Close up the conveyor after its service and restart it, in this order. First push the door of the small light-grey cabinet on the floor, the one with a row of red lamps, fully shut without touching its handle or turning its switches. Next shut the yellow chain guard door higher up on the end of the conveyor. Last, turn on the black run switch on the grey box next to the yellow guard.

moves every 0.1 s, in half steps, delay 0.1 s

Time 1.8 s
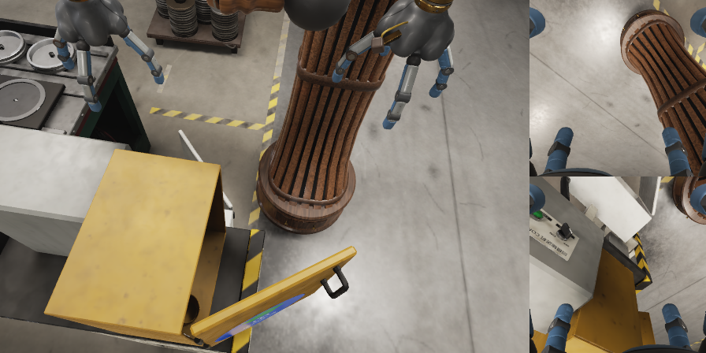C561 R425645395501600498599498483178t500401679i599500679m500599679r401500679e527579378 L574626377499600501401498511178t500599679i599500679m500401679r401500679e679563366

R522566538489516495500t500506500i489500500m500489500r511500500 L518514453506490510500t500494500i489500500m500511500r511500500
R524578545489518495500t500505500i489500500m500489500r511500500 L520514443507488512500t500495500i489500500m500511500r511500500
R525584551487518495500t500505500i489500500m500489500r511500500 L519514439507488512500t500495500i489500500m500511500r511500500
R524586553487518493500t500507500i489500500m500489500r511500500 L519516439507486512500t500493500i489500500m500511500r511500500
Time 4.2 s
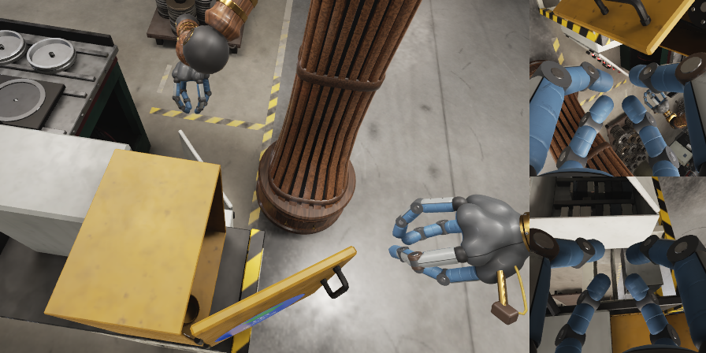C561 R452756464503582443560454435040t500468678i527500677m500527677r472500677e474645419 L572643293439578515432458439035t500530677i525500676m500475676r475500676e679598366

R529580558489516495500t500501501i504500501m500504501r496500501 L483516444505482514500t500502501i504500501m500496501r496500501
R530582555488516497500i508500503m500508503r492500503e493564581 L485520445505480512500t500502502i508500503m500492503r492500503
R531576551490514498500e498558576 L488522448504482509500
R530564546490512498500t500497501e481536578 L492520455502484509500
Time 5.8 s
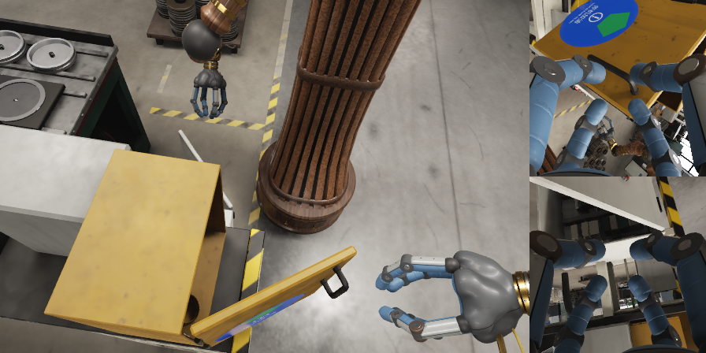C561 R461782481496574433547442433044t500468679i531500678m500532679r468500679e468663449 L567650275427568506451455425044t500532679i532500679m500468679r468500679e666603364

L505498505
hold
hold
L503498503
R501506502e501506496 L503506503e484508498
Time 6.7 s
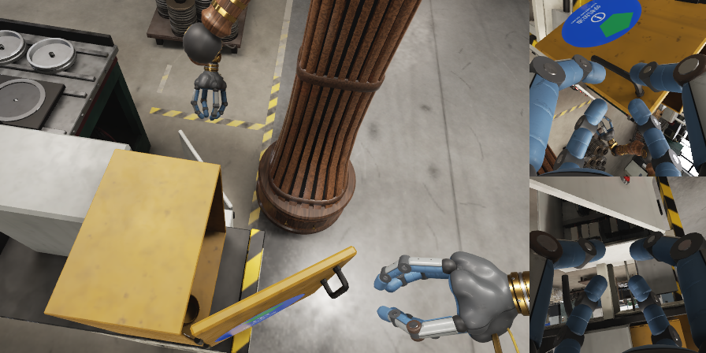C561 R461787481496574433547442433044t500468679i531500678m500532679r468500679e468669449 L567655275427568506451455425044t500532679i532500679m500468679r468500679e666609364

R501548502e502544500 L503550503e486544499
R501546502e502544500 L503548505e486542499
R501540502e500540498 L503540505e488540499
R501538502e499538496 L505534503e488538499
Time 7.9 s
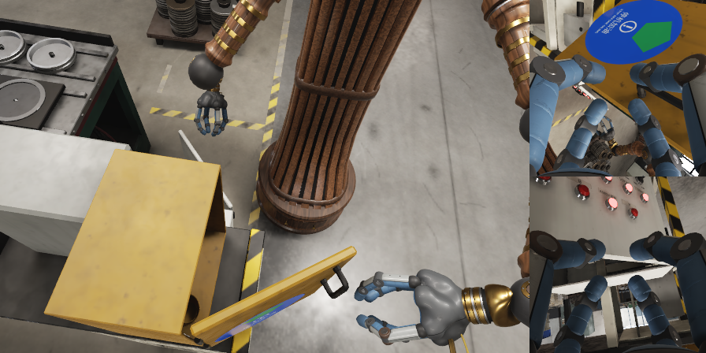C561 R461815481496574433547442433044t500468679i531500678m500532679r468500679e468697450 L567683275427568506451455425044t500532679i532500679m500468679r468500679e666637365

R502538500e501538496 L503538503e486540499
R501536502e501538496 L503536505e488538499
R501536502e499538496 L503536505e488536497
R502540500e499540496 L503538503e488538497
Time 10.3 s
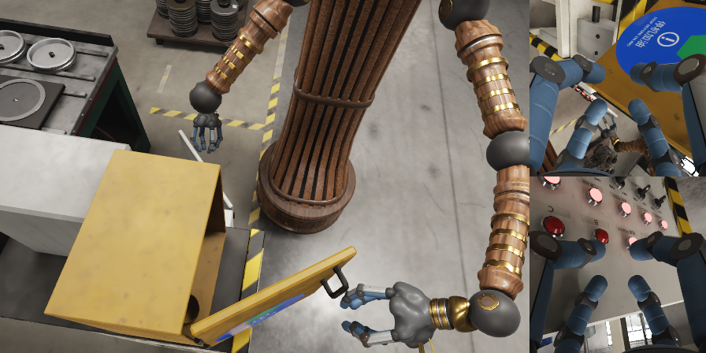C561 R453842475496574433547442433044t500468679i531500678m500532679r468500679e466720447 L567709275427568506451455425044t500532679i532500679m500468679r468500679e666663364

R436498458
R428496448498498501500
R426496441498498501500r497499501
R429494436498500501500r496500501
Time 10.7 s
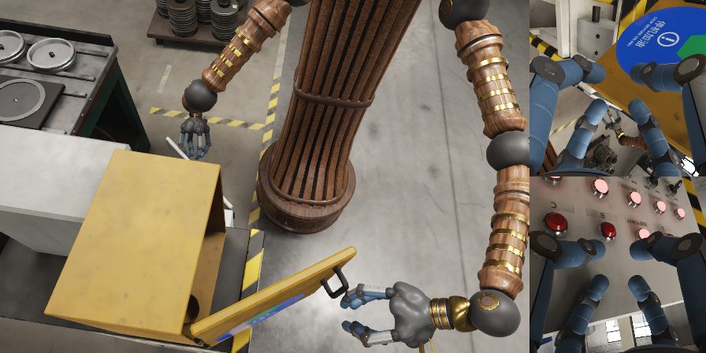C561 R439841465496573431547441435044t500468679i531500678m500532679r471500678e463715445 L567709275427568506451455425044t500532679i532500679m500468679r468500679e666663364

R432494432498500501500r495500501e493482480
R435494429498500501500e495484480
R437494427498500501500r495500501e494484484
R441494428498500501500r495500502e495484486
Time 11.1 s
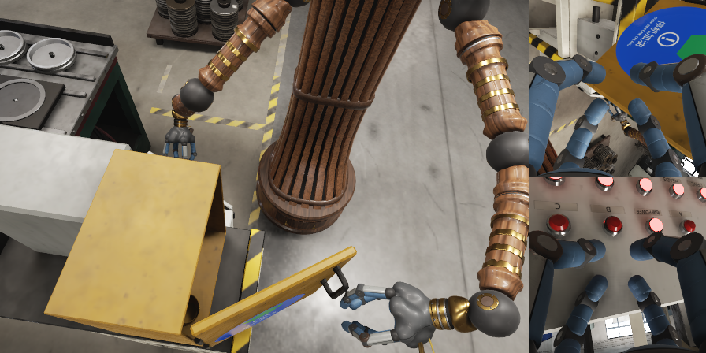C561 R422841447496571430548440436044t500468679i531500678m500532679r469500678e460710441 L567709275427568506451455425044t500532679i532500679m500468679r468500679e666663364

R447496432498500501500e497488489
R453498437498500501500
R458498445498500501500
R466496453
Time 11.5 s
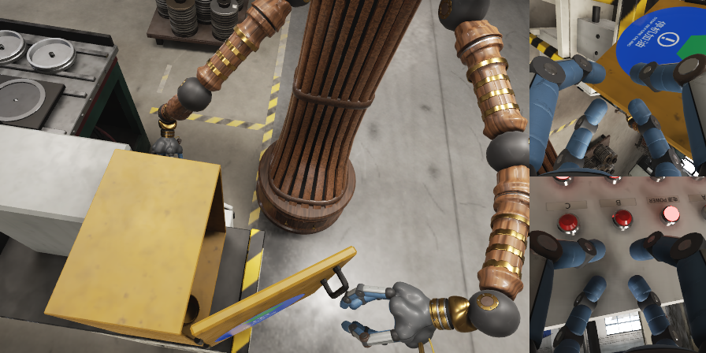C561 R412840434496570428548438438044t500468679i531500678m500532679r467500679e459709440 L567709275427568506451455425044t500532679i532500679m500468679r468500679e666663364

R471496458r499500500
R476498463498500501500
R481500469
R484500473r499501501
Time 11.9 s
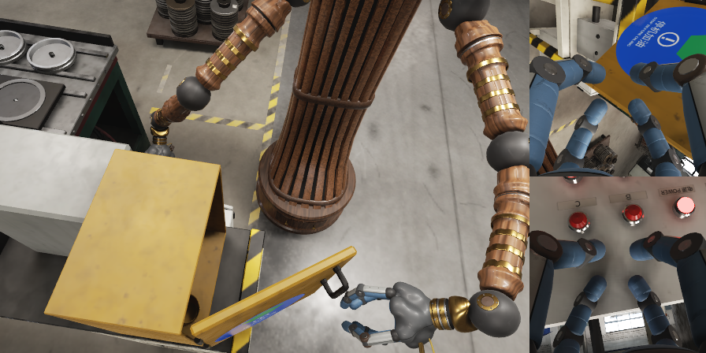C561 R405840425496569427549438439044t500468679i531500678m500532679r467499679e458708441 L567709275427568506451455425044t500532679i532500679m500468679r468500679e666663364

R486498474
R487498476
R489500477500500502500
R492500482r501500500
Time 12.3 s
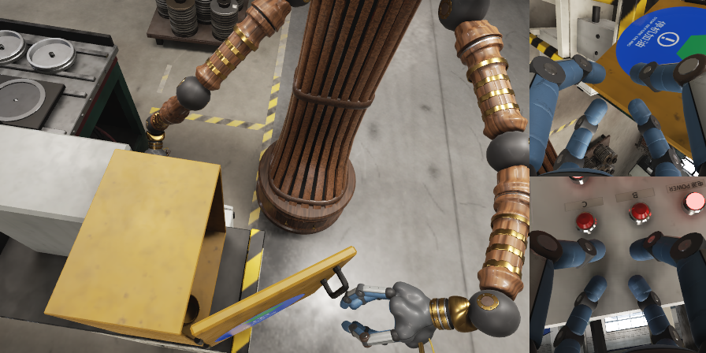C561 R402841419496569427549438439044t500468679i531500678m500531679r467500680e458708441 L567709275427568506451455425044t500532679i532500679m500468679r468500679e666663364

R494498484
R497498489r501500499
R498498493
hold
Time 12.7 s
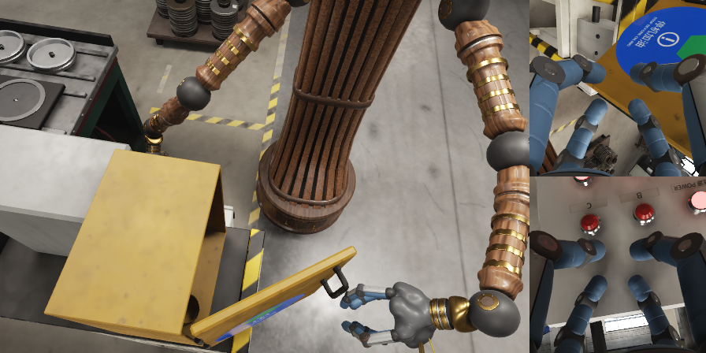C561 R400841416496568427549438439044t500468679i531500678m500531679r468500679e458708441 L567709275427568506451455425044t500532679i532500679m500468679r468500679e666663364

hold
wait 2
R502496500
R504496499
hold
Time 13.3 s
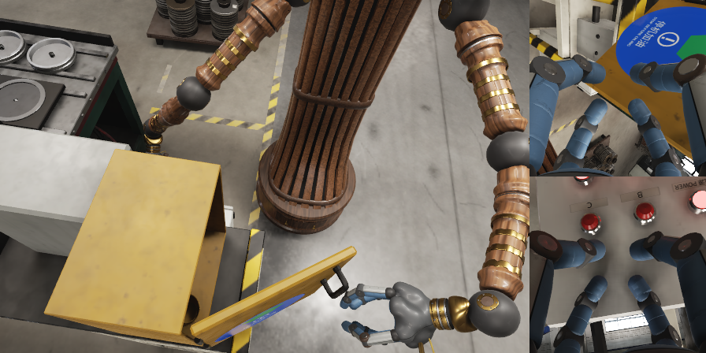C561 R400841415496568427549438439043t500468679i531500678m500531679r468500679e458708441 L567709275427568506451455425044t500532679i532500679m500468679r468500679e666663364

R502496500498500500500
hold
hold
R502488507 L493498502
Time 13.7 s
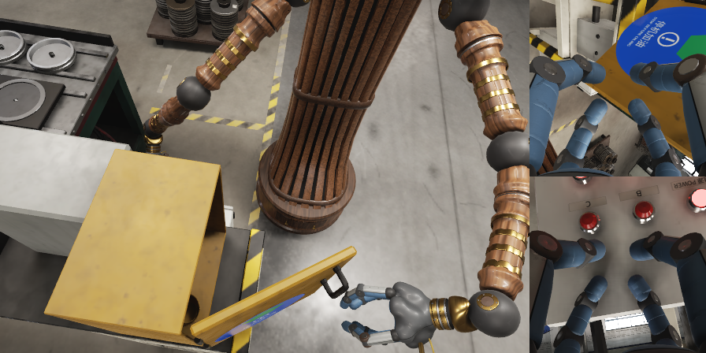C561 R400841415496568427549437439043t500468679i531500678m500531679r468500679e458708441 L567709275427568506451455425044t500532679i532500679m500468679r468500679e666663364

R503474513498502500500m499501500 L483498502
R504454519495504495500m500501500 L468496505
R506436526494504492500 L458496511
R505416524492504492500 L457496523
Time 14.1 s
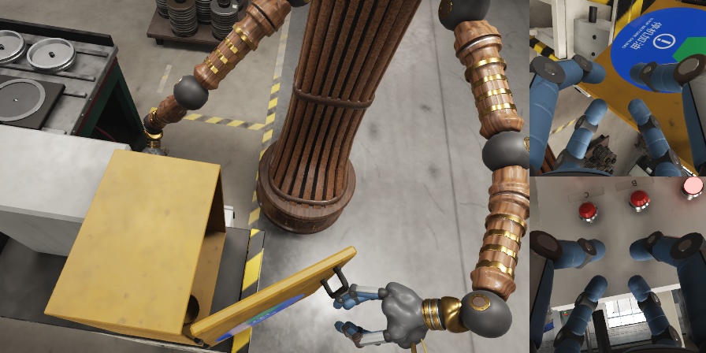C561 R401832419496566425546435440044t500468679i531500678m500532679r468500679e456702437 L560709275427568506451455425044t500532679i532500679m500468679r468500679e661662364

R504404517490504491500 L463498532
R504396509490504491500 L472498540
R504396501490504489500 L478496548
R504396493488504489500 L475496560501502502500
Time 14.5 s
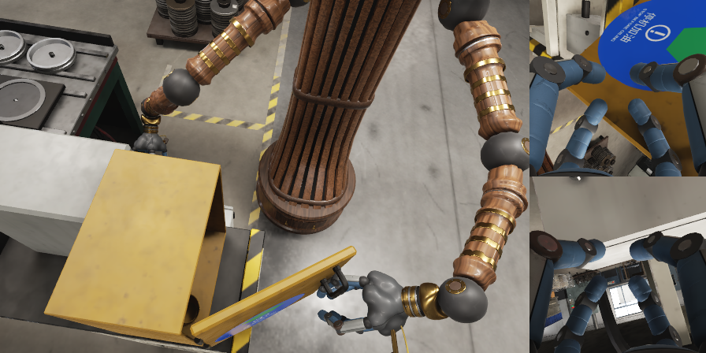C561 R402810421497561421539428442044t500468679i531500678m500532679r468500679e451687429 L553709283427569506452455425044t500532679i532500679m500468679r468500679e665665365

R503396488488506491500e491438469 L466498572501504504500
R502398484490506491500 L456498578501504504500
R502398482488504491500 L450498578501504502500
R501398480488504491500 L447496576503504503500
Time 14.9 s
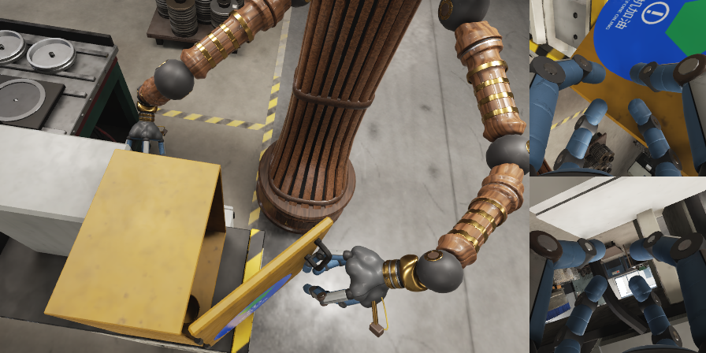C561 R402788418496555417531422446044t500468679i531500678m500532679r468500679e450672423 L543709299426567508451455426044t500532679i532500679m500468679r468500679e670669366

R503400478490506491500 L439494572503504505500
R504400474490506491500 L435494566501504504500
R504400474488506491500 L434496562501504504500
R506400475487506493500 L435494554503504505500
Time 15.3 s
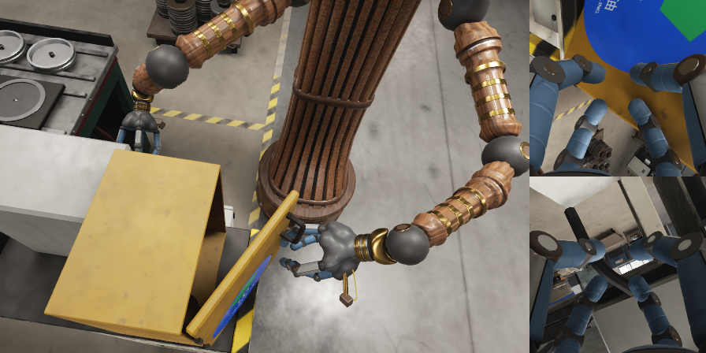C561 R402766412495550413523416451044t500468679i531500678m500532679r468500679e449655417 L528708313425565511450454427044t500532679i532500679m500468679r468500679e667671366

R506400475487506493500 L439494547
R508400475487506493500 L445494540501504502500
R508400477489506493500e514430483 L453494534e469502501
R510400478489506493500e518430484 L460494527501502502500e461502499
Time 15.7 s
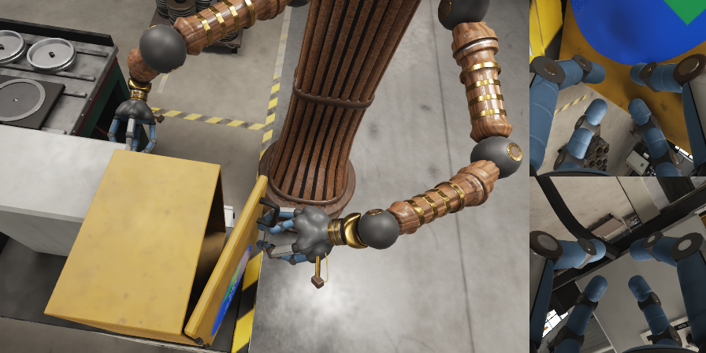C561 R403747407492544410516412456044t500468679i531500678m500532679r468500679e451642415 L517708321424564514449455427044t500532679i532500679m500468679r468500679e661671366

R511400478487506493500 L465494525e465504502
R511400480487508493500 L470496522500502502500e468506503
R513402480487508493500 L474498523e473504502
R515400481487506493500 L477496519500500502500e475500500
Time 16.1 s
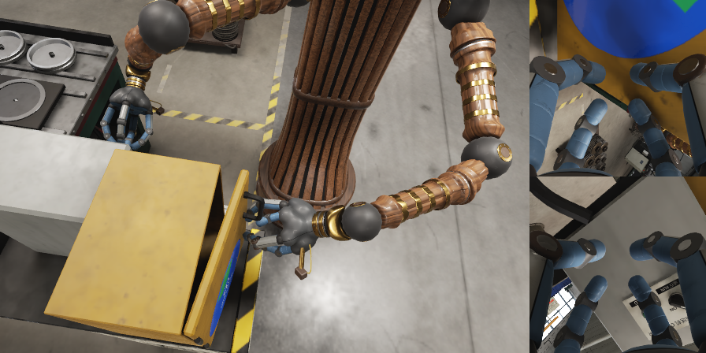C561 R405723401488536407508407463044t500468679i531500678m500532679r468500679e456620411 L508707327424563515448455428044t500532679i532500679m500468679r468500679e654671366

R516400483487506493500 L480496516
R518400486487508493500 L480496516
R517402490487508493500 L482494514500502502500
R516410494487506493500e540452487 L485496513
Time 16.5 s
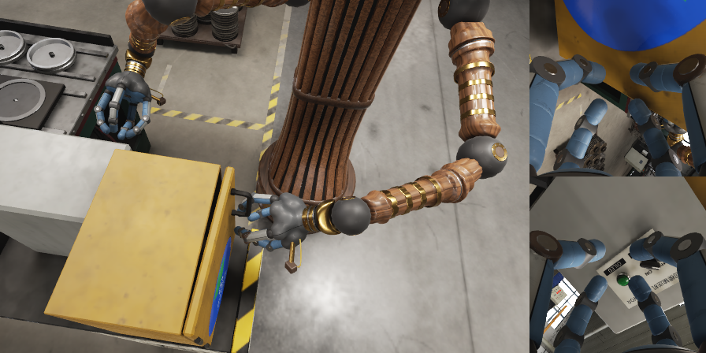C561 R408701398484528406500404471044t500468679i531500678m500532679r468500679e463602412 L503707329423562516448454428044t500532679i532500679m500468679r468500679e650671366

R517424496489504495500e542470479 L487498513
R514448495492504498500e527476490 L492498508
R508466500494502499500 L497498505
R505482503496500499500 L499498504
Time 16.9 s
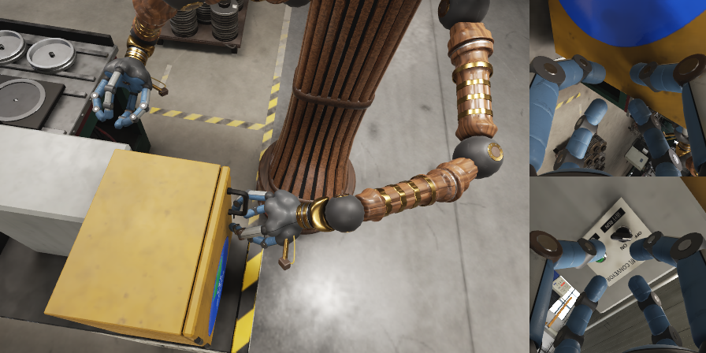C561 R411688396482524405497403476044t500468679i531500678m500532679r468500679e469595411 L500706331423562516448454428044t500532678i532500679m500468679r468500679e648670366

hold
L501498504502500500500
R502500500 Lt500501501
hold
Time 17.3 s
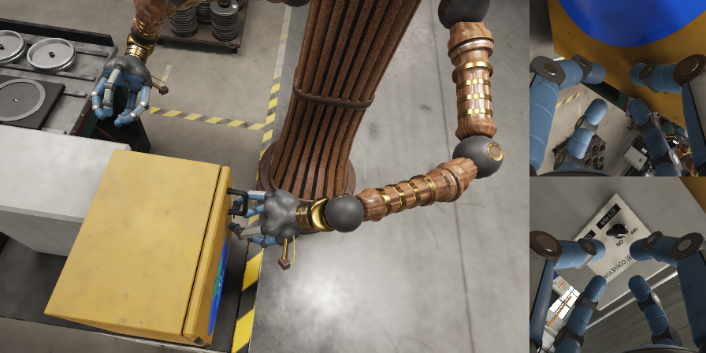C561 R411688397482523404496403477044t500468679i531500678m500532679r468500679e469595411 L500706331423562516448455428043t500531678i532500679m500468679r469500678e648671366

hold
hold
R503498505
Lt500502501
hold
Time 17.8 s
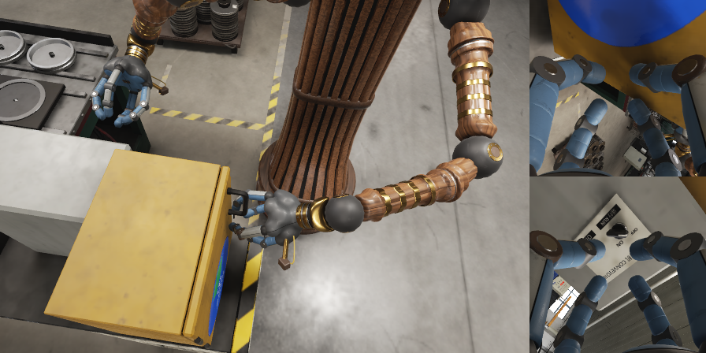C561 R411688397482523404496403477044t500468679i531500678m500532679r468500679e469595411 L500706331423562516448455428043t500531679i532500679m500468679r469500678e648671366

hold
R501502494498500500500 L510496502
R497506485496500501500 L520492501
R493512469491498502500 L538488495
R491518453487496503500 L555486493t500502499i503500500m500497500r497500500
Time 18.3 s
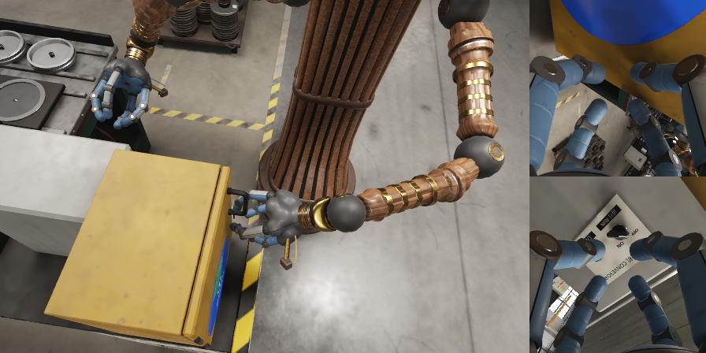C561 R410689394482521404497402480044t500468679i531500678m500532679r468500679e468597410 L503706331423562516448455428045t500533679i532500679m500468679r468500679e652671366

R490520440483496502500 L570490490t500508499i508500500m500492500r492500500
R491518434481498504500 L578494492t500513499i513500500m500486500r487500500
R493512443485498503500 L582498491t500516500i517500500m500483500r483500500
R495504453 L580502493t500517500i519500500m500481500r481500500
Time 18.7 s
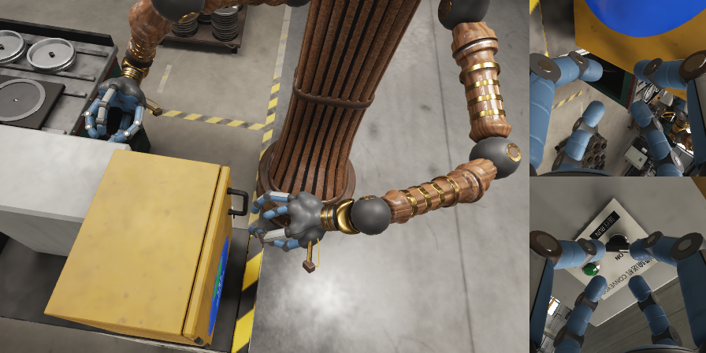C561 R407693382484509402499400491044t500468679i531500678m500532679r468500679e466603409 L516704329423562516448454427058t500540678i538500679m500462679r462500679e662672366

R495500468498500501500 L571506495t500517500i519500500m500481500r481500500
R499498477t500503500i498500500m500497500r502500500 L561508496t500518500i519500500m500481500r481500500
R499498487t500508500i493500500m500492500r508500500 L544506496t500518500i519500500m500481500r481500500
R500498492t500512500i489500500m500488500r512500500 L527504498t500518500i519500500m500481500r481500500
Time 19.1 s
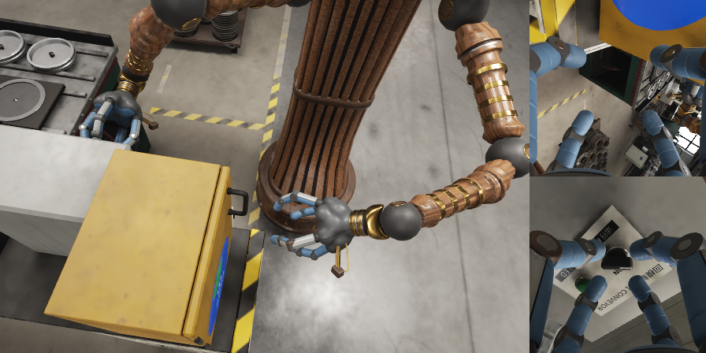C561 R406694373485506401500400494042t500470679i531500679m500531679r469500679e466605408 L532706327423562516448454428108t500564679i563500679m500437679r437500679e676675369

Rt500512500i489500500m500488500r512500500 L514502501t500518500i519500500m500481500r481500500
Rt500503499i496500498m500495498r505500498 Lt500518500i519500500m500481500r481500500
Rt500512493i482500490m500481490r518500490 Lt500518500i519500500m500482500r481500500
Rt500520487i471500481m500470480r529500480 Lt500517500i518500500m500482500r482500500
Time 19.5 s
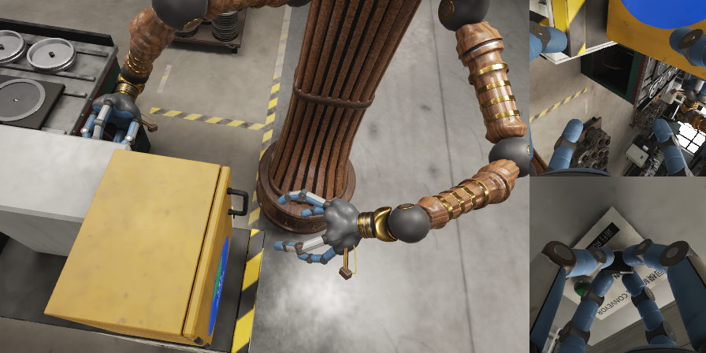C561 R406694372485506401500400494020t500480678i520500678m500520678r480500678e467605408 L534706326423562516448455428154t500587679i586500679m500414679r414500679e678675370

Rt500526483i465500476m501465475r535499475 Lt500517500i518500500m500482500r482500500
Rt500526482i467503475m503466474r534497475 Lt500512501i515500500m500485500r485500500
Rt500526482i469505477m504466474 Lt500508500
Rr534495474 Lt500505500
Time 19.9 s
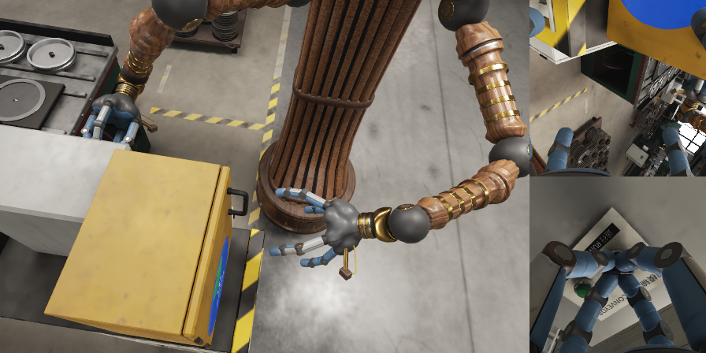C561 R406694371485506401499400494010t500484676i512496674m497514675r486503675e467605408 L534707326423562517448455428195t500607679i608500679m500392679r392500679e678675370

R503496505498500491500i470506477m505466474r534494474
R503496505494502466500i470506477e503504497 Lt500501500
R503496505490504440500t500525483i471507478m505467475r533493475e497498503 Lt500499500
R505496505488504421500
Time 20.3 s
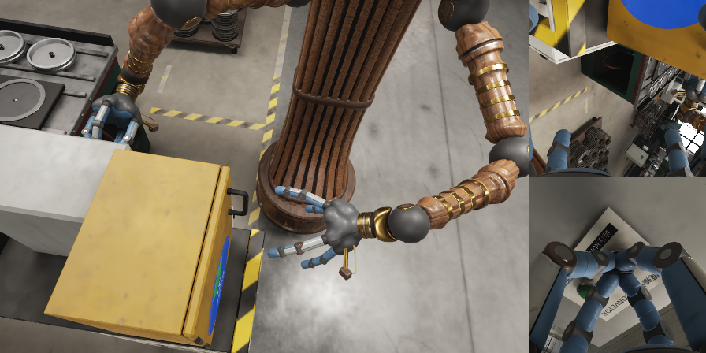C561 R406694371485506401482402497008t500486676i512495674m499514675r486504675e466605408 L534707326423562517448455428195t500611679i610500679m500390679r390500679e678675370

R505496505486504412500t500523484i471510478m502469476r532490476e476478531
R504496507485504408500i471511479m502469477r531489477e488490516
R504496507486506406500t500522485i472512479r531488477e497500503
R505496505486506406500m503470478e500502498 L504498501
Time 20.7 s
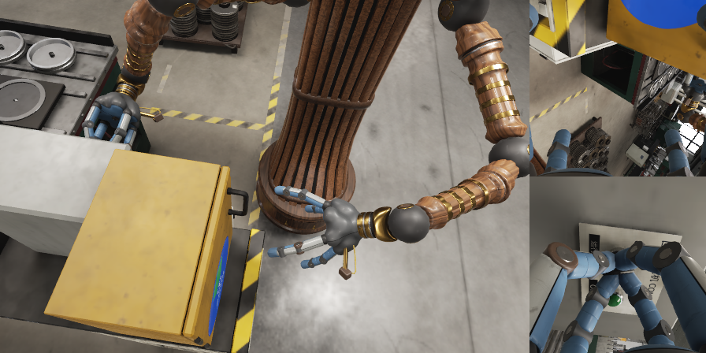C561 R406694371485506401425434508008t500486676i512495674m499514675r486504675e463601413 L534706326423562517448455428195t500610679i610500679m500390679r390500679e678675370

R503496505485506408500i473513480r531487477e500504498
R503496505486506412500t499521486m503470478r530486477e500504498
R503496505486504421500t499521486i474514481r530485477e500504498
R503496505490504440500t499520486i474515481m503471479e501504496
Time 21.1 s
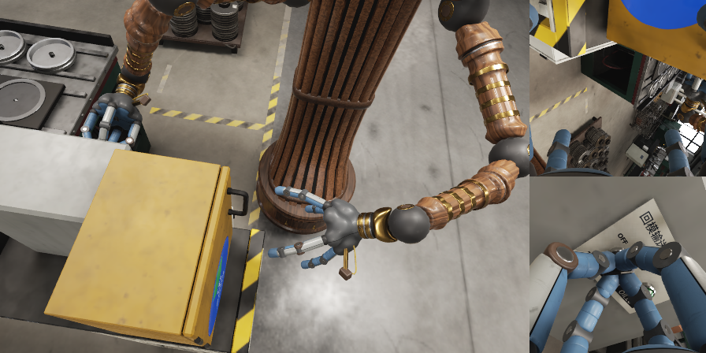C561 R406694371485506401401497515009t500486676i512495674m499514676r486504675e463601413 L534706326423562517448455428195t500610679i610500679m500390679r390500679e677675370

R503496505495502470500t499520486m504471479r530484477
Rt499520486i474516481
Rt499520487i474517481r530482477
hold
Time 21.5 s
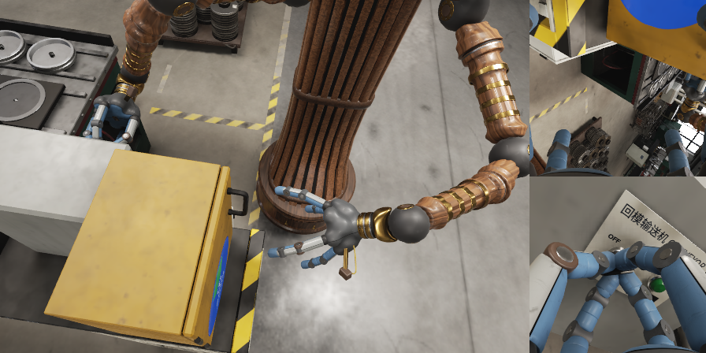C561 R406694372486506401403517515008t500486676i512495674m499514676r486504675e463601413 L534707326423562517448455428195t500610679i610500679m500390679r390500679e678675370

Rt499520486i474519480r530481477
hold
Rt499519487i475520481m503472480r529480477
hold
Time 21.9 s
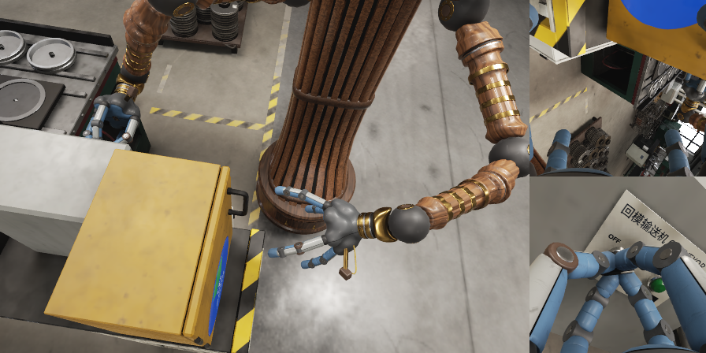C561 R406694372486506401403516515008t500486676i512495674m499514676r486504675e463601413 L534706326423562517448455428195t500610679i610500679m500390679r390500679e678675370

Rt499519487i475521481r529479477
Rt499514491i480511486m503480487r524488483
R504496507t500504498i494504497m501494497r507496497e509506490
Rt500499500i501500500m500501500r499500500e512512482
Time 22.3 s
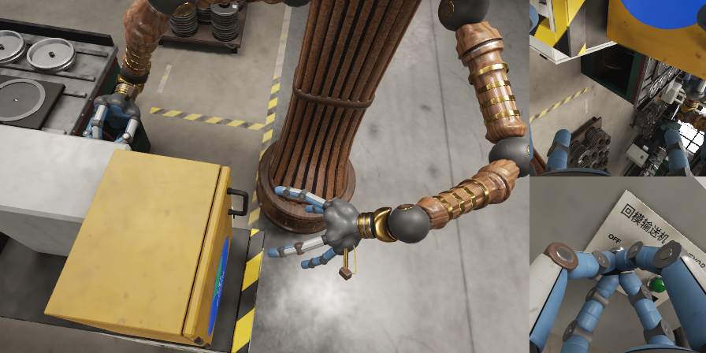C561 R406694372486506401402516515009t500486676i513495674m499515676r486504675e463602412 L534706326423562517448455428195t500610679i610500679m500390679r390500679e678675370

R504496509t500499500i501500500m500501500e512514482
R505496514t500499499i502500499m500501499r498499499e510514486
R507496522t500498499i502501499m501501499r498499499e504510493
R508496535500502500500t500493500i508502501m501507500r493498500
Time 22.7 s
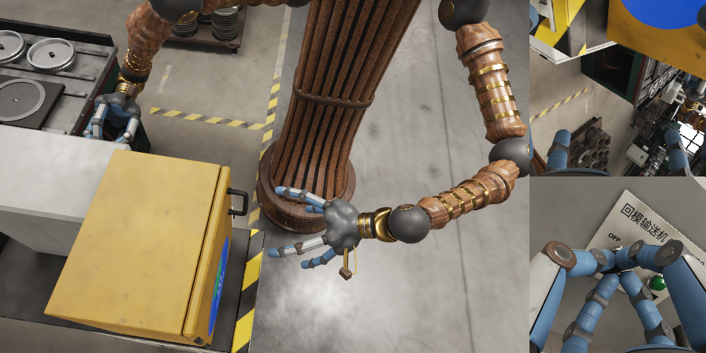C561 R406694373485506401403517516014t500483676i515495674m499517677r483505676e465604410 L534707326423562517448455428195t500610679i610500679m500390679r390500679e677675370

R510496554504500499500t500488502i514503503m501513501r487497502
R513496573511500498500t500493502i508503504m501508502r493496503
R515496584517500498500t500491502i510503503m500510502r491497502
R516496586521500497500t500489501i512502502m500512502r489498502
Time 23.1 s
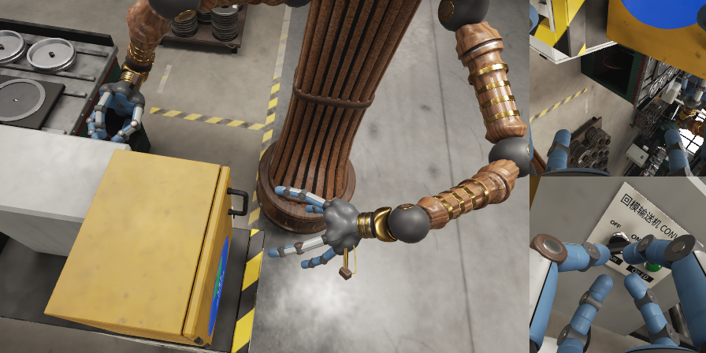C561 R408694386484512402403517518034t500473678i526498677m500527677r473502678e463602413 L534706326423562517448455428195t500610679i610500679m500390679r390500679e677675370

R515496584521498497500t500484501i517501501m500516501r484499501e501492502
R513496575519498496500t500482501i519501501m500518501r481499501
R509498556515498497500t500482500i520501500m500519500r481500500
R508498535509500498500t500482500i520501500m500519500r480500500
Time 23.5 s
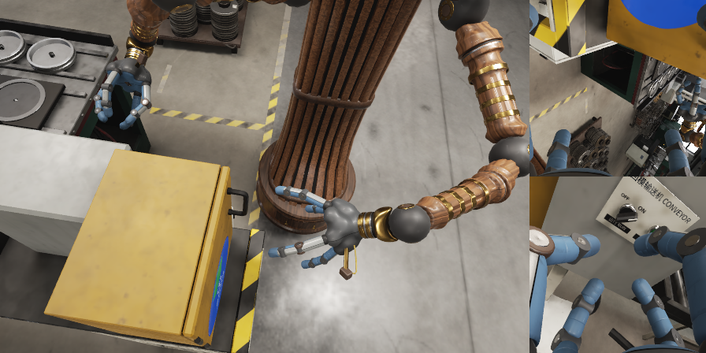C561 R410694403485527405403516520069t500455679i544500679m500544679r456500679e463599414 L535706326423562517448455428195t500610679i610500679m500390679r390500679e677675370

R506498518t500482500i520500500m500519500r481500500
Rt500482500i519500500m500519500r481500500
Rt500482500i519500500m500519500r481500500
Rt500482500i519500500m500519500r481500500
